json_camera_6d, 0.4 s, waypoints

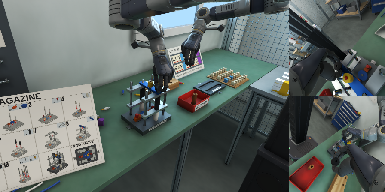R 235 -170 988, -5 86 51, -57 40 -72, 22, tips 15 29 124, 25 67 125, 6 65 124, -10 43 56, -22 42 50. L 63 -37 856, -5 85 52, -36 -50 79, 26, tips 15 -26 124, 24 -67 125, 6 -67 124, -10 -42 56, -22 -42 51. Base. Camera 608, 5 -85 -52
{"right": {"position": [0.235, -0.170, 0.988], "rotation": [0.822, 0.324, -0.467, -0.567, 0.397, -0.722], "gripper": 0.022, "thumb": [0.015, 0.029, 0.124], "index": [0.025, 0.067, 0.125], "middle": [0.006, 0.065, 0.124], "ring": [-0.010, 0.043, 0.056], "little": [-0.022, 0.042, 0.050]}, "left": {"position": [0.063, -0.037, 0.856], "rotation": [-0.931, 0.145, -0.335, -0.361, -0.502, 0.786], "gripper": 0.026, "thumb": [0.015, -0.026, 0.124], "index": [0.024, -0.067, 0.125], "middle": [0.006, -0.067, 0.124], "ring": [-0.010, -0.042, 0.056], "little": [-0.022, -0.042, 0.051]}, "base": [0.000, 0.000, 0.000]}

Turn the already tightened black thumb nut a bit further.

{"right": {"position": [0.233, -0.171, 0.988], "rotation": [0.823, 0.324, -0.467, -0.567, 0.397, -0.722], "gripper": 0.007, "thumb": [0.017, 0.048, 0.118], "index": [0.023, 0.056, 0.122], "middle": [0.006, 0.057, 0.121], "ring": [-0.010, 0.043, 0.056], "little": [-0.021, 0.040, 0.052]}, "left": {"position": [0.062, -0.036, 0.855], "rotation": [-0.345, 0.472, -0.811, -0.937, -0.221, 0.270], "gripper": 0.034, "thumb": [0.015, -0.023, 0.124], "index": [0.024, -0.071, 0.125], "middle": [0.006, -0.071, 0.124], "ring": [-0.010, -0.041, 0.058], "little": [-0.021, -0.041, 0.051]}, "base": [0.000, 0.000, 0.000]}
